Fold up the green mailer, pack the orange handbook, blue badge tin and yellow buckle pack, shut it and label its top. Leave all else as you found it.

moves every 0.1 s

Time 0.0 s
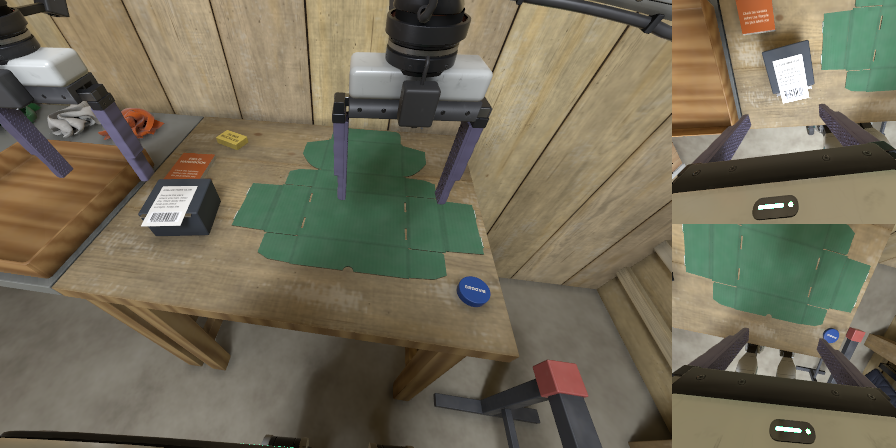C549 R520571322500600500600500493128e588513290 L407574338500600500600500493128e382500268

hold
B505500499
B518500497
B534500494
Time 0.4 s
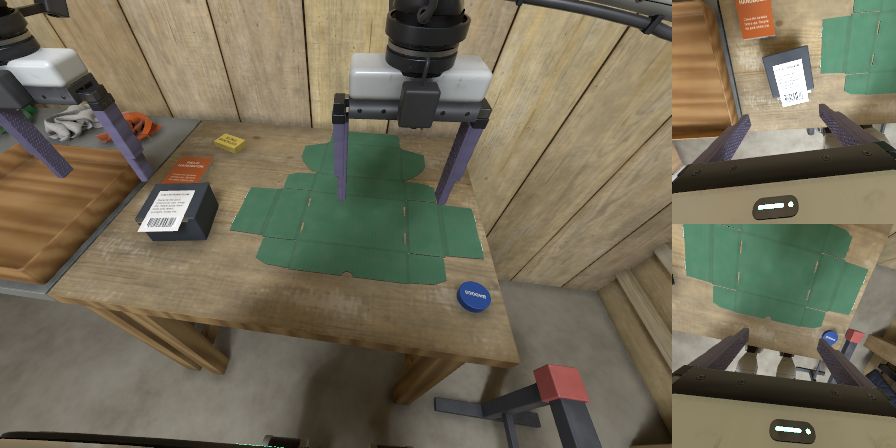C549 R520570322500600501600500493128e588513289 L407574339500600501600500493128e382501266

B545500492
B547500491
B541499492
B527499495
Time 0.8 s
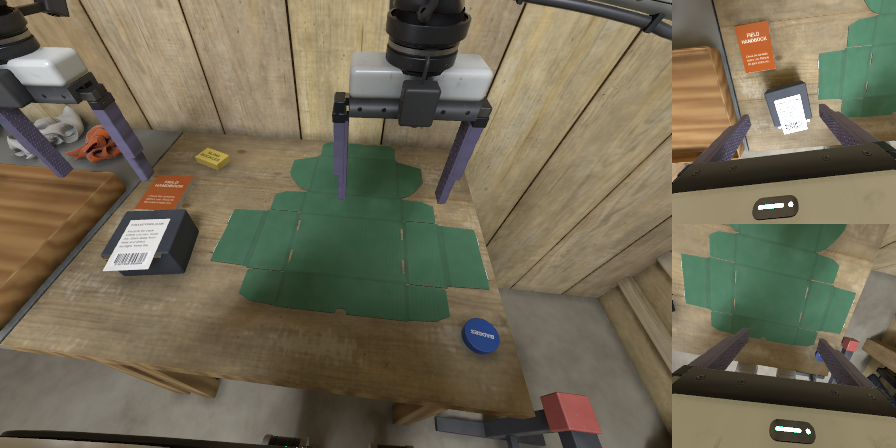C550 R520571321500600500600500493128e587513288 L407574338500600500600500493128e382500265

hold
hold
hold
hold
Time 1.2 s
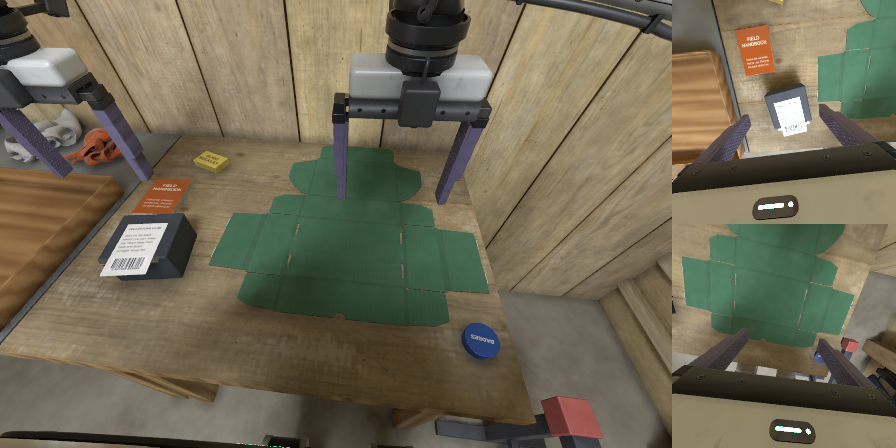C549 R520570322500600500600500493128e588513291 L407574338500600500600500493128e382501268

hold
hold
hold
hold
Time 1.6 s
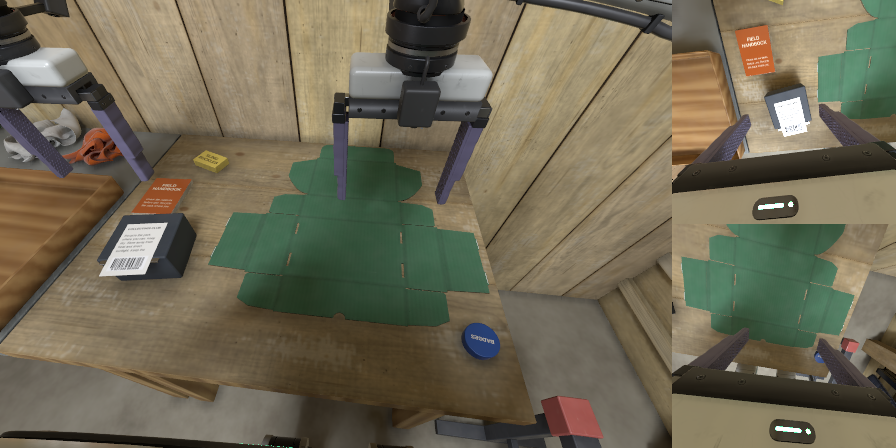C549 R520571322500600500600500493128e588513290 L407574338500600500600500493128e382500268

L499500500
L496500498500499500500
L492499496500497500500
L489499495501496500500
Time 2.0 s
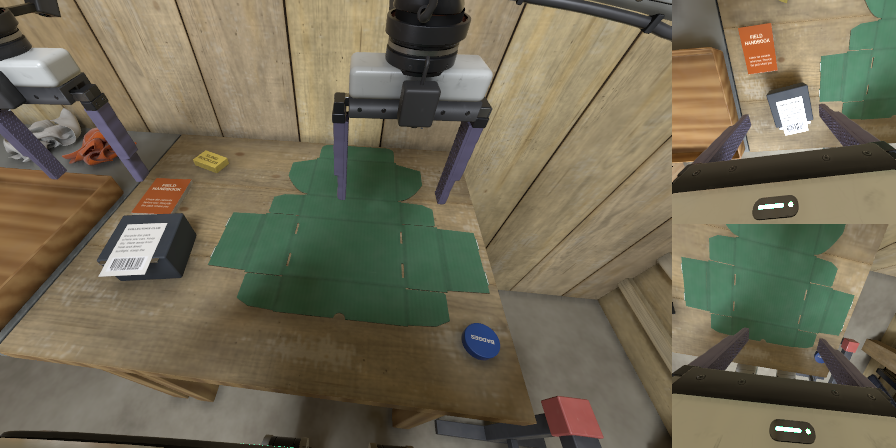C549 R520571322500600500600500493128e588513290 L405574338500600500600500495128e381501266

L486498494501495501500e495498489
L484499492501494501500e495497488
L482499490501493500500e493499485
L480501488501492500500e491502483
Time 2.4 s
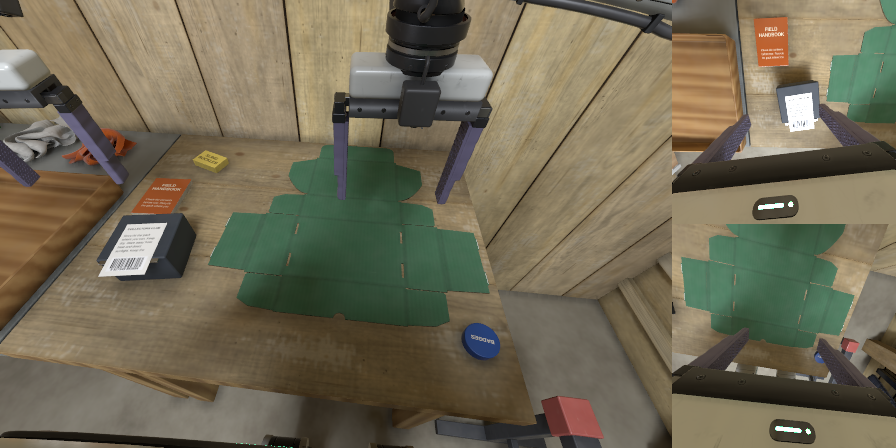C549 R520570322500600500600500493128e588513290 L397573334500600502600500506128e378500261

L479502486500491499500e490504482
L479503484500491499500e489505481
L480506482500490499500e488507479
L483509481500490498500e488509478
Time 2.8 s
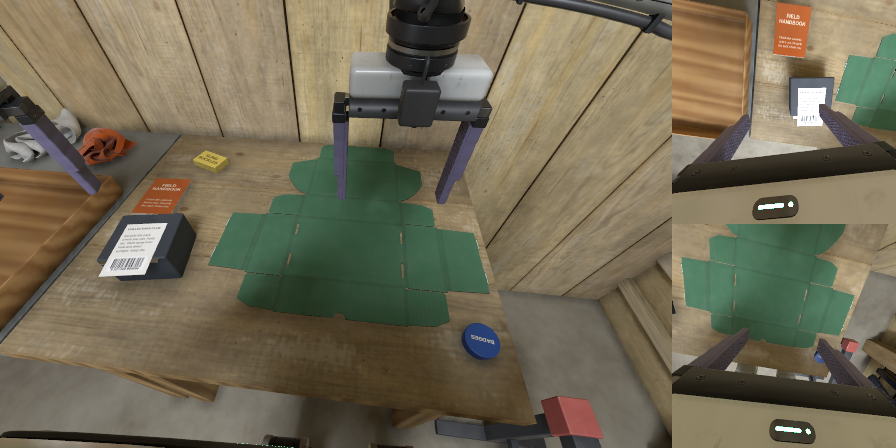C549 R520571322500600500600500493128e588513290 L389576326501600503598498520128e373503252

L485511481500490496500e488512478
L489514481500491495500e488515479
L494517481499491495500e489518481
L500520481499492495500e490520483
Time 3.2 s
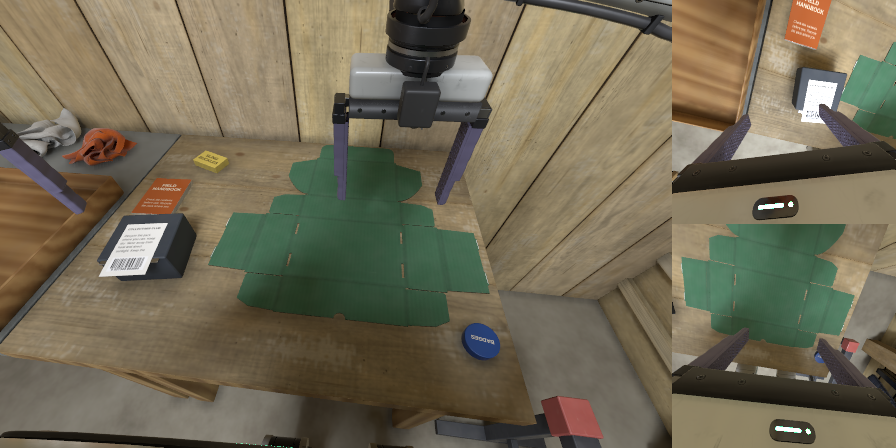C549 R520571322500600500600500493128e588513290 L385582318508600504594491534128e368510243

L506521483498492494500e490524485
L512522486498493493500e491526489
L518524488498495492500e493526493
L525524490498497492500e494528495
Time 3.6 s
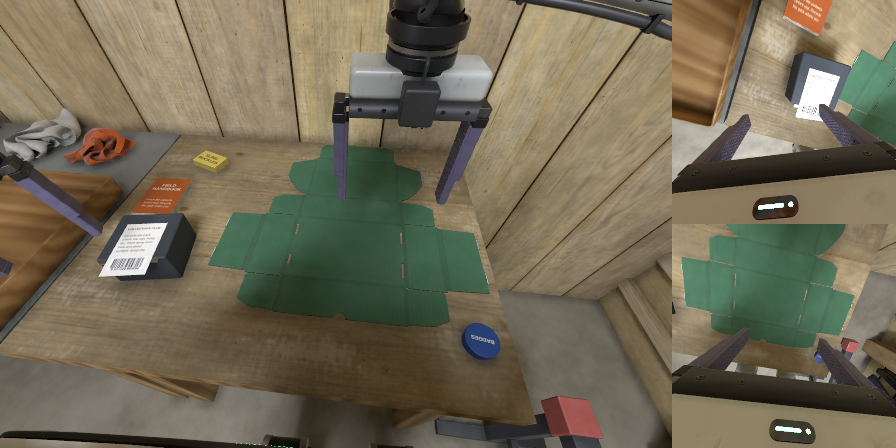C549 R520571322500600500600500493128e588513290 L390591313518598503589483542128e364521237

L531522492498499492500e495530499
L537520495499501492500e496532504
L542518497499502492500e497529508
L545515499499504493500e500527514
